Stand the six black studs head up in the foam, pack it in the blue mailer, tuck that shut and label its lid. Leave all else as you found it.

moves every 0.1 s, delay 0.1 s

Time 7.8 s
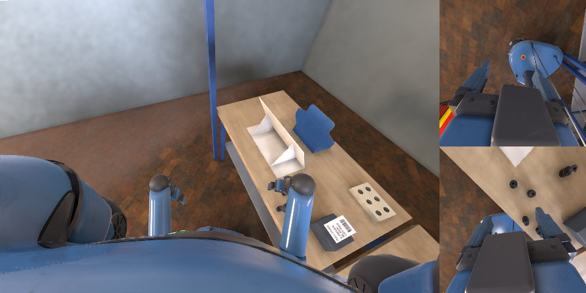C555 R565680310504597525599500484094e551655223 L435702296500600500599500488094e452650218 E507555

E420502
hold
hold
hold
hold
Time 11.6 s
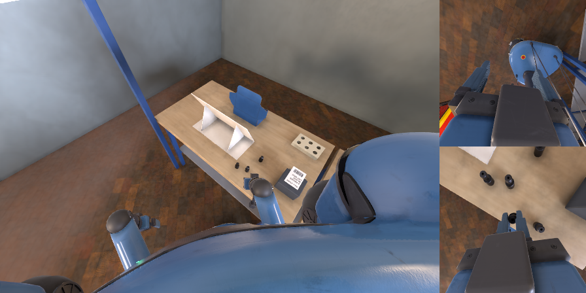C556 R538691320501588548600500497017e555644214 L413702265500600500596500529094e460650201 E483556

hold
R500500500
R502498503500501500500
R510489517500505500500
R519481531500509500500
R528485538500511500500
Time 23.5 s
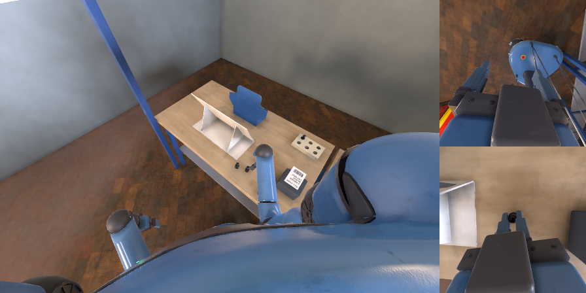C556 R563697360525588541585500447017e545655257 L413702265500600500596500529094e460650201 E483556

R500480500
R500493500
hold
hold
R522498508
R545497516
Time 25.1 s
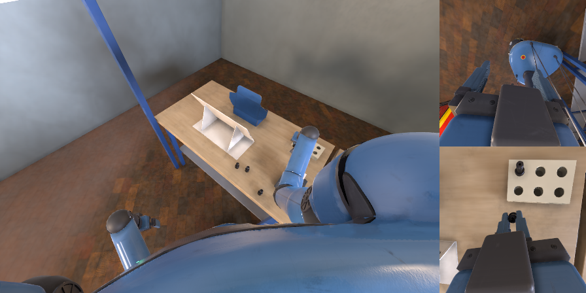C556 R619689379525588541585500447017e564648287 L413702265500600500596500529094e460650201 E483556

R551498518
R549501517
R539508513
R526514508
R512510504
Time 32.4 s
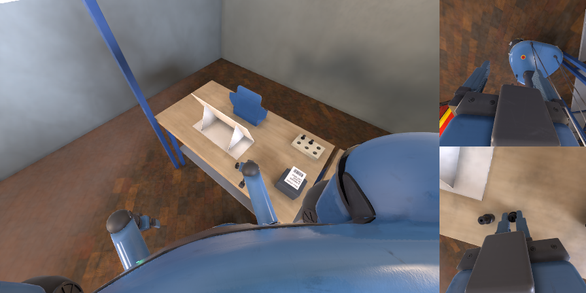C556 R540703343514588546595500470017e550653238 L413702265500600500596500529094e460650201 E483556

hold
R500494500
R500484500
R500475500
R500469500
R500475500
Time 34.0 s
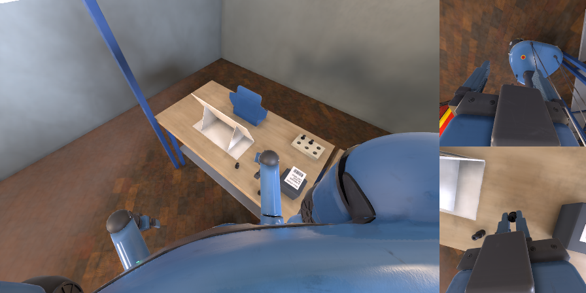C556 R561690350515588545594501466017e545654244 L413702265500600500596500529094e460650201 E483556

R552497516500503499500
R552497516500504499500
R552498516501504499500
R552498516501503500500
R552498515500503500500
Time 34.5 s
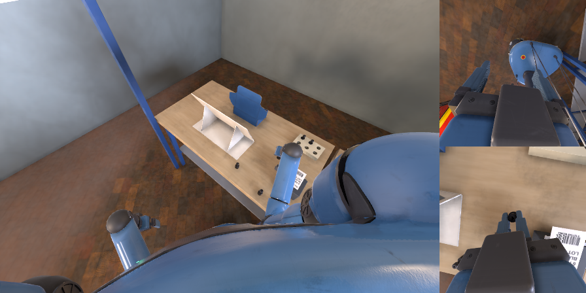C556 R590689358519588544592501460017e547655259 L413702265500600500596500529094e460650201 E483556

R552497515500504499500
R551497516500504499500
R551497516500504499500
R551497516500503500500
R552498516500503500500
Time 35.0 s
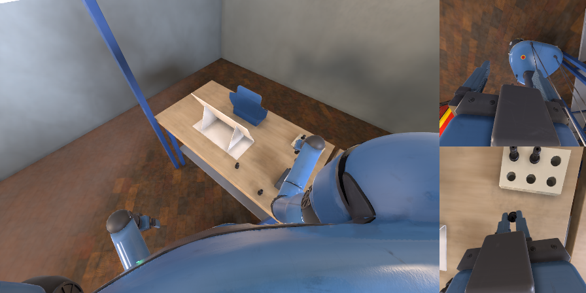C556 R618689367521588543589500454017e559652276 L413702265500600500596500529094e460650201 E483556

R552498515500503499500
R551497516500504499500
R551498516500504500500
R551500515500503500500
R543506513500503499500
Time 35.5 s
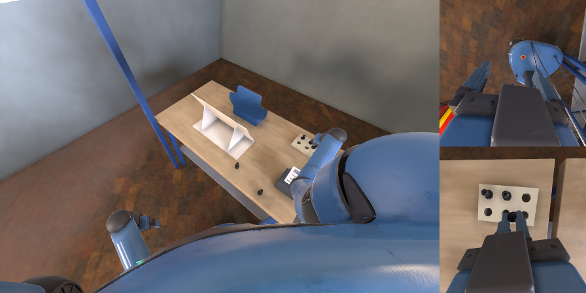C556 R647688375524588541586501449017e577642291 L413702265500600500596500529094e460650201 E483556

R530513510
R516512505501502500500
R505504502501501500500
hold
hold
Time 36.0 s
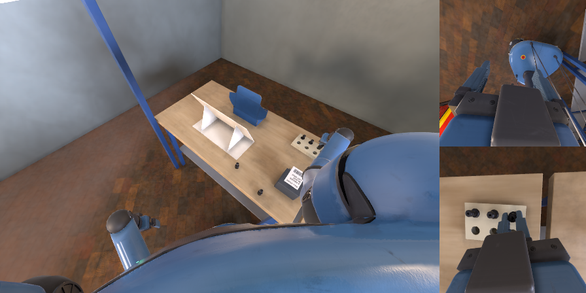C556 R659693378525588541584501446017e588633298 L413702265500600500596500529094e459650201 E483556

R499500500
R499503500
R499506501
R499508500
R500507500
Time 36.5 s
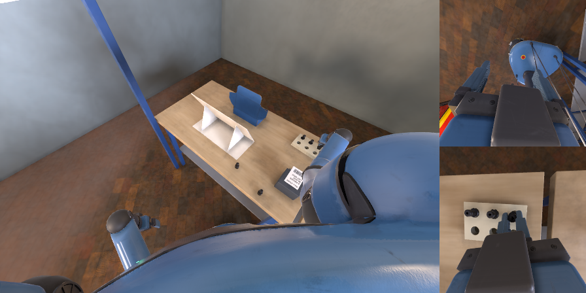C556 R658695379525588541584501446017e588633298 L413702265500600500596500529094e459650201 E483556

R499508500
R499509500
R499510499
R499509499
R499505500
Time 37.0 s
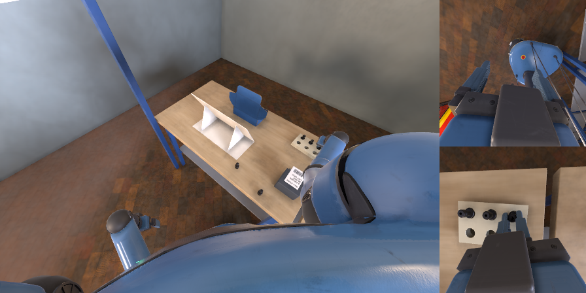C556 R658700379525588541584500447017e588632299 L413702265500600500596500529094e459650201 E483556

R500501500
hold
hold
R500501500499500500517
hold
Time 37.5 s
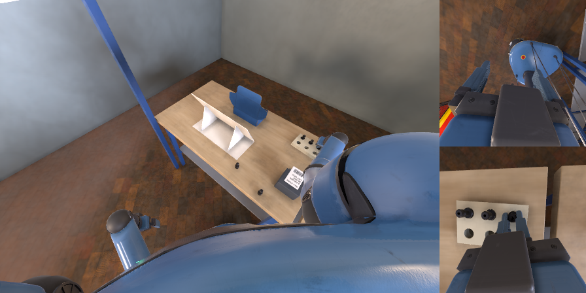C556 R658701379525588541584500446017e589631299 L413702265500600500596500529094e460650201 E483556

R500501500500500500500
hold
hold
R500499500
R499496499
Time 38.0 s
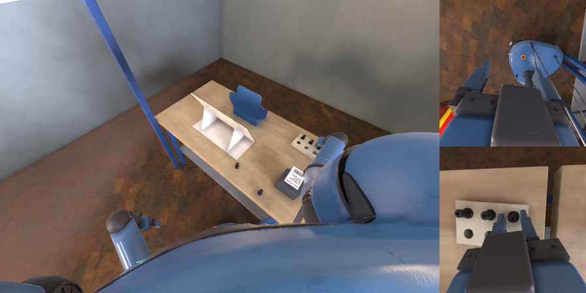C556 R658701379525588540584500446034e589631299 L413702265500600500596500529094e459650201 E483556

R493482494500502500500
R487468488500505500500
R478467479500506500500
R470473472500506500500
R466480468500505500500
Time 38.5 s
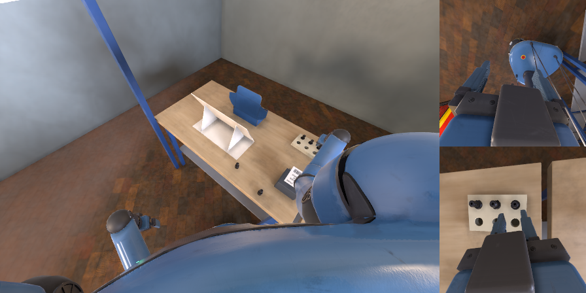C556 R651689372528588539581500441034e581639293 L413702265500600500596500529094e459650201 E483556

R465483467500505500510
R464485468499506500500
R462486470499506501500
R460487472500506501500
R457488476500506500500
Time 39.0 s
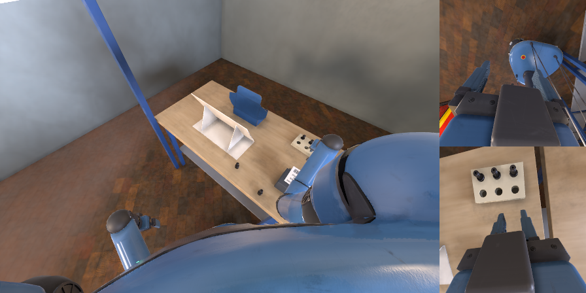C556 R631680355532588536574500432034e564651277 L413702265500600500596500529094e459650201 E483556

R454490480499506500500
R452492485499506500500
R451494489500506500500
R450495492500506501500
R450497491500506501500
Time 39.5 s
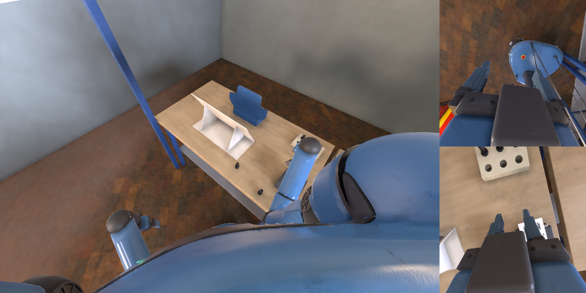C556 R605675346536588532565500424044e550655264 L413702265500600500596500529094e460650201 E483556

R450499488499505500500
R452503483499505500500
R455506477500506501500
R460511471500506501500
R464515467500506500500
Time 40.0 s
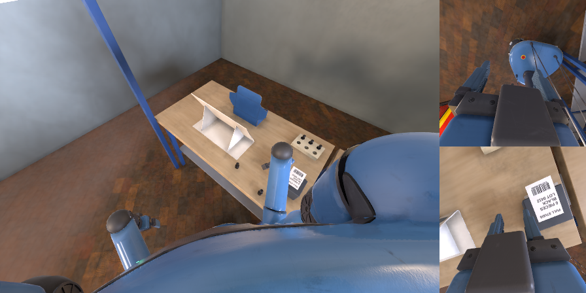C556 R579676337539588527557500418044e545655250 L413702265500600500596500529094e460650201 E483556

R466517465500506500500
R468517464500505501500
R469519463500505501500
R469520463499505501500
R474520469
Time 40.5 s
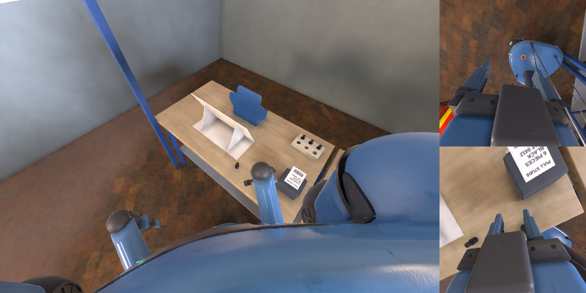C556 R560685317542588523548500412044e550651229 L413702265500600500596500529094e460650201 E483556

R481520477
R488515487500500500500
hold
R499501499
hold
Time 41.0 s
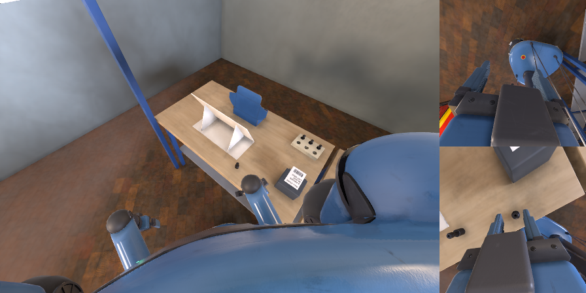C556 R553692309543588522546500411044e560648223 L413702265500600500596500529094e459650201 E483556

hold
hold
R502513499
R503525498
R502525498
R501519499
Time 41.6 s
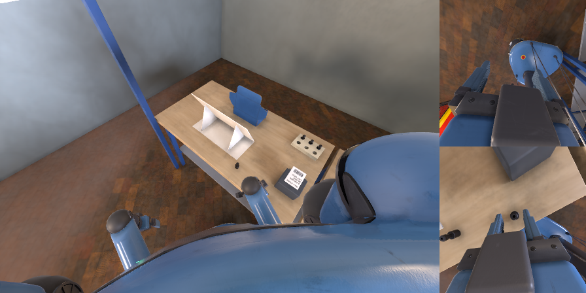C556 R554697309543588522546500411044e560647222 L413702265500600500596500529094e460650201 E483556

R500511500
hold
hold
R500500500500500500460
R500500500500500500460
R500500500500500500460
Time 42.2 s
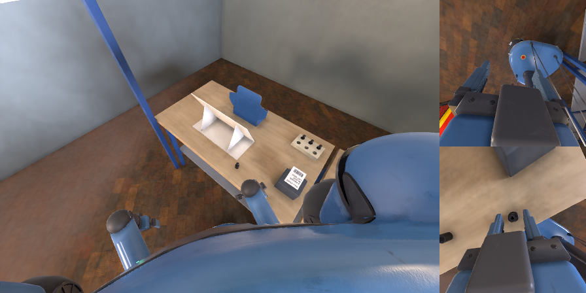C556 R554703308543588522546500411044e560647222 L413702265500600500596500529094e460650201 E483556

R500499500500500500460
hold
hold
R500498500
R500490500
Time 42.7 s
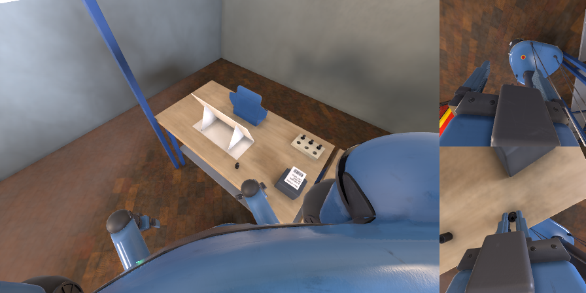C556 R554703308543588522546500411017e560647222 L413702265500600500596500529094e460650201 E483556

R500480500
R500472500
R500470500
R500481500500500500500
R500494500
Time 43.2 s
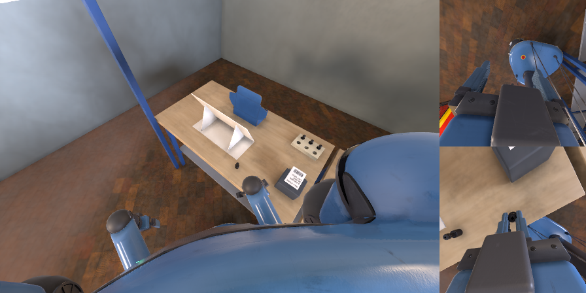C556 R554692308542588522546500411017e560647222 L413702265500600500596500529094e460650201 E483556

hold
hold
R512500519
R525500537
R530499542
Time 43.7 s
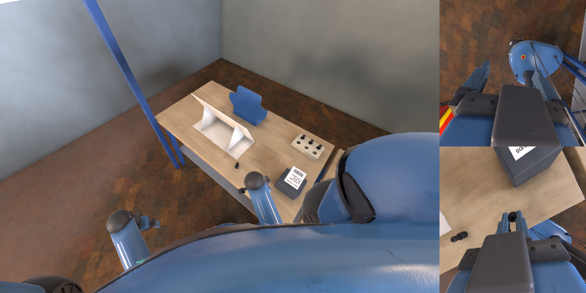C556 R557691314542588522546500411017e556648224 L413702266500600500596500529094e459650201 E483556

R530499543501500499500
R530500543
R530500542
R532499540
R534499538501500499500
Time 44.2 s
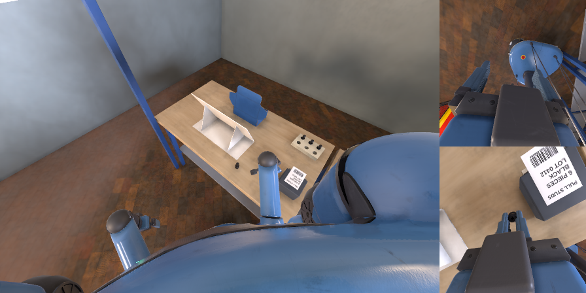C556 R574691337542588522546500411017e545654243 L413702265500600500596500529094e460650201 E483556

R538500532
R543500527
R547500520
R549500514
R550500511
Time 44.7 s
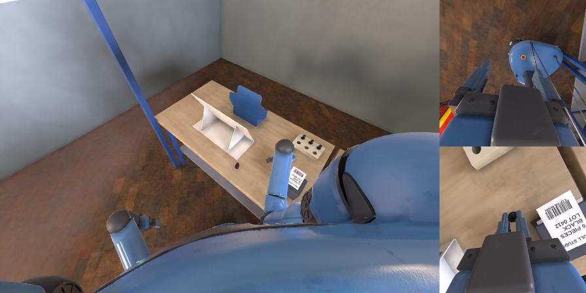C556 R598691352543588523546501411017e547655262 L413702265500600500596500529094e460650201 E483556

R550499511
R549497512500500500500
R548496515
R548495518
R547494519500500500500
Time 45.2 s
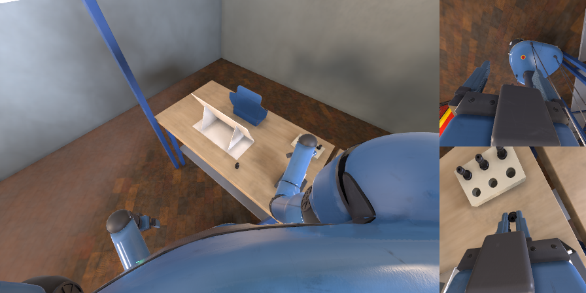C556 R625691359542588523546501411017e558652276 L413702265500600500596500529094e460650201 E483556

R546495520
R544497520
R534504516500500500500
R523511511
R511508505
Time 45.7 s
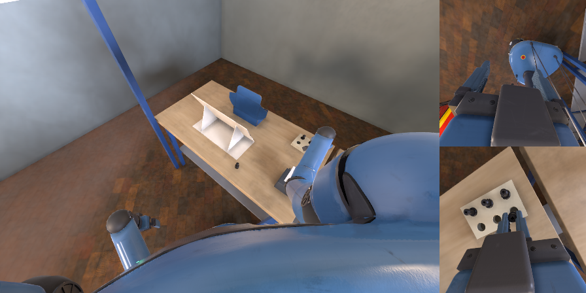C556 R647691368542588522546500411017e573643291 L413702265500600500596500529094e459650201 E483556

R502502501
hold
R499499500
R500499500499500500500
R500500501498500503500
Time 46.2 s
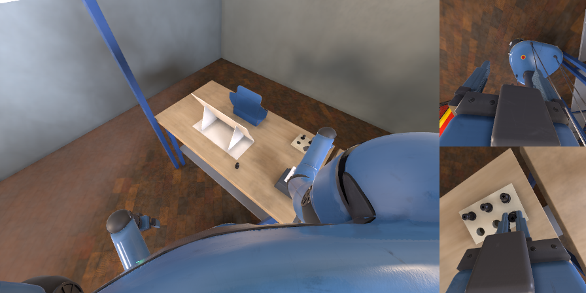C556 R649693369542588522546500411017e575642293 L413702265500600500596500529094e460650201 E483556

R499501501497500506500
R499502501497500505500
R499504500
R500505500
R500507499
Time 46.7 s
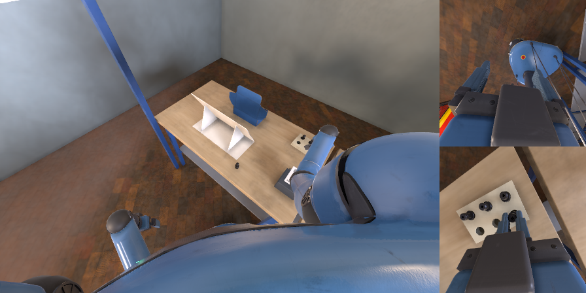C556 R649695370536591519546500411017e578639296 L413702265500600500596500529094e459650201 E483556

R500508499
R500509499
R499512499
R498515499
R497516499
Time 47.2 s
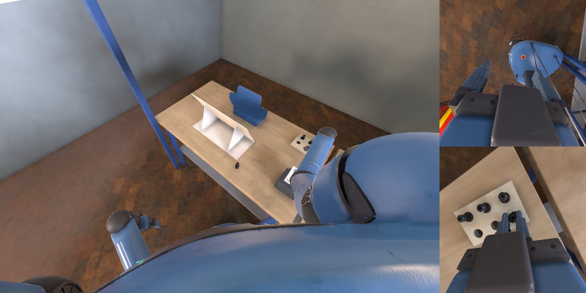C556 R650697371538590520546500411017e578639297 L413702266500600500596500529094e460650202 E483556

hold
hold
hold
R495503497
R495495497
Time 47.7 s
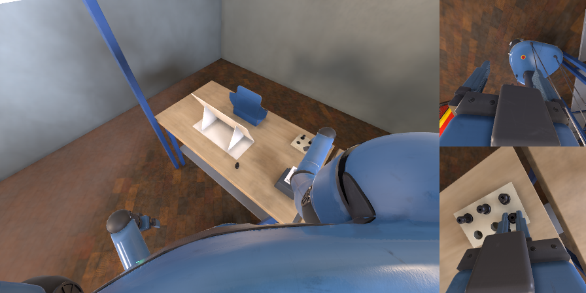C556 R651697371539590520546500411017e578639297 L413702266500600500596500529094e460650202 E483556

R497494499
hold
hold
R500498499
hold
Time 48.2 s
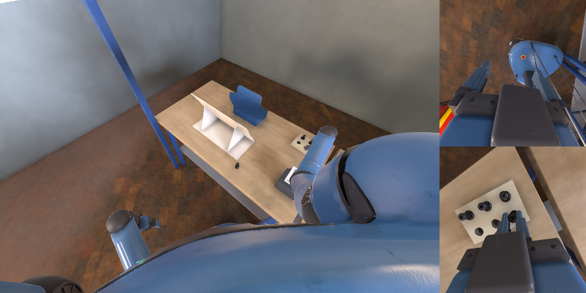C556 R649695370536591519546500411017e578639296 L413702265500600500596500529094e460650201 E483556

hold
hold
R501499500
hold
hold
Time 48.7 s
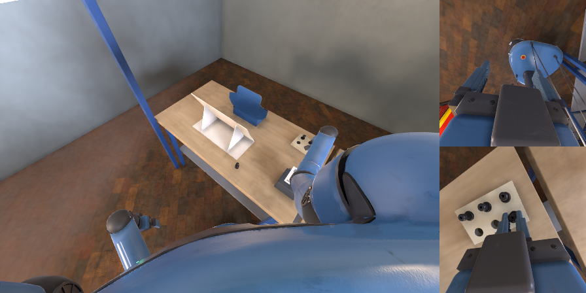C556 R649695369537591519546500411017e578639296 L413702265500600500596500529094e459650201 E483556

hold
R498499499502500496500
R497499498504500493500
R498499498503500495500
R500499499
R500502500
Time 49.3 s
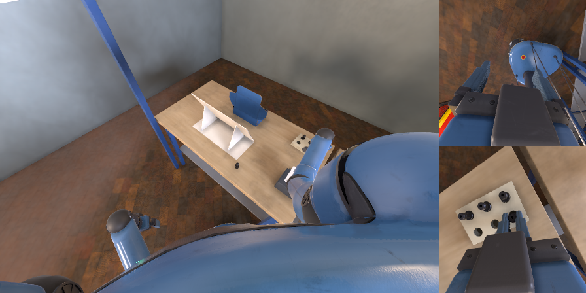C556 R649695369542588522546500411017e575642293 L413702265500600500596500529094e460650201 E483556

R500505500
R500507500
R500509500
R499513499
R498516499500500501500
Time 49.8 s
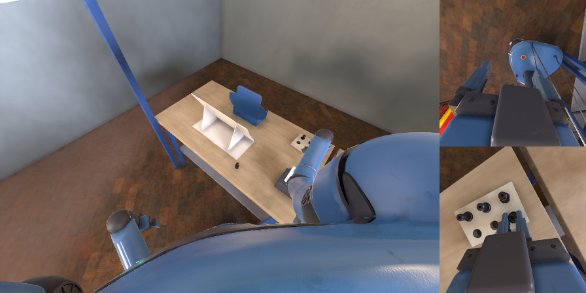C556 R649697370543587522546500411017e575642294 L413702266500600500596500529094e460650201 E483556

R498517499
hold
hold
R498505499
R498495498
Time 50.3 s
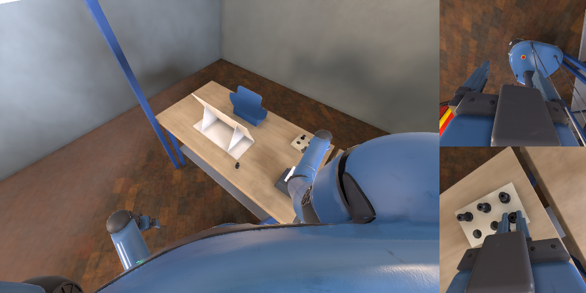C556 R650697370545586523546500411017e575642294 L413702266500600500596500529094e460650202 E483556

R499493499
hold
hold
hold
hold
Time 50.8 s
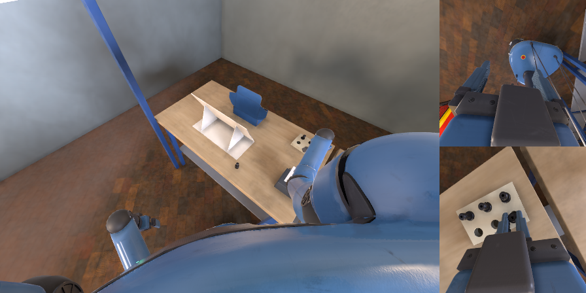C556 R649695369543588522546500411017e574642293 L413702265500600500596500529094e460650201 E483556

hold
hold
R501500501
R500502500
R500505499
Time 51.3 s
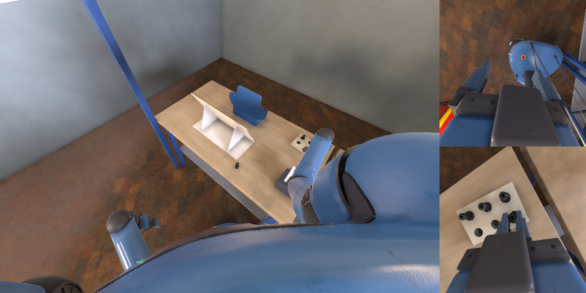C556 R649695369543588522546500411017e574642293 L413702265500600500596500529094e459650201 E483556

R500508499
R500510500
R499513500
R499517500
R499518500
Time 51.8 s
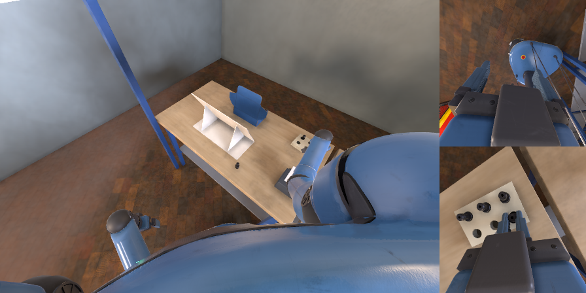C556 R650697370544587523546500411017e576642294 L413702266500600500596500529094e461650202 E483556

hold
hold
R499506499
R499496499
R500494500
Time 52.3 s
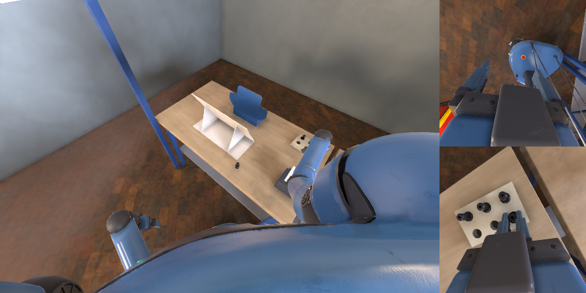C556 R650697370544587523546500411017e575642294 L413702266500600500596500529094e460650202 E483556

hold
hold
hold
hold
hold
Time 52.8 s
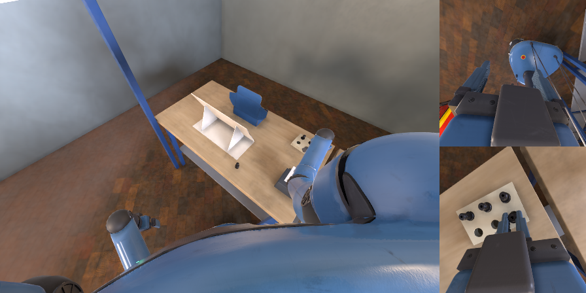C556 R649695369543588522546500411017e575642293 L413702266500600500596500529094e460650201 E483556

hold
R500500500
hold
R499499500
hold
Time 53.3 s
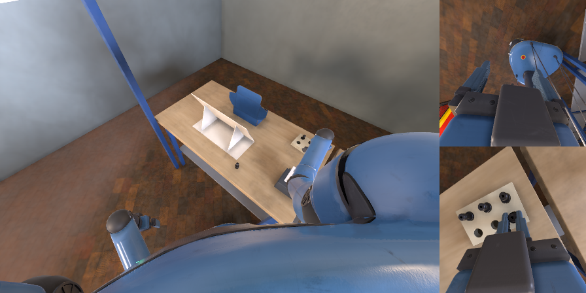C556 R649695369543588522546500411017e575642293 L413702265500600500596500529094e459650201 E483556

hold
R500499500503500495500
R499499500505500491500
R498499499506500489500
R498498499505500490500
